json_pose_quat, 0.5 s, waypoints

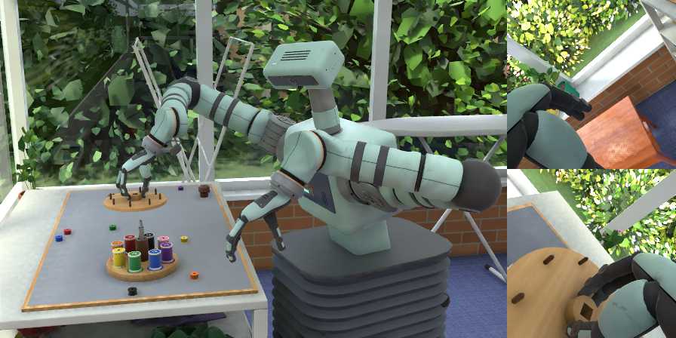R 555 -154 185, 0 -1 -100, 99 -15 0, 22, tips 13 22 104, 20 56 105, 5 57 105. L 452 360 212, 0 0 -100, -100 0 0, 81, tips 13 10 103, 18 -89 104, 3 -90 105. Base. Camera 871 1299 634, -39 -89 -25, -92 40 0
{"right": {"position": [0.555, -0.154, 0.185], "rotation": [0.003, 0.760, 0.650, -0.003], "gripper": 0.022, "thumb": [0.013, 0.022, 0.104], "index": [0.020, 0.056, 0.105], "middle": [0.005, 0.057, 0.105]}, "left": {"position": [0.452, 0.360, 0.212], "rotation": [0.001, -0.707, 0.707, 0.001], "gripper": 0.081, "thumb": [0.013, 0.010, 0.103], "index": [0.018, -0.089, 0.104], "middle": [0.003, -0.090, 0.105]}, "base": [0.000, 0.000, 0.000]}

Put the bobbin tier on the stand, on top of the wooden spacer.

{"right": {"position": [0.557, -0.103, 0.166], "rotation": [-0.001, 0.772, 0.636, -0.001], "gripper": 0.007, "thumb": [0.015, 0.048, 0.095], "index": [0.019, 0.043, 0.101], "middle": [0.005, 0.043, 0.099]}}
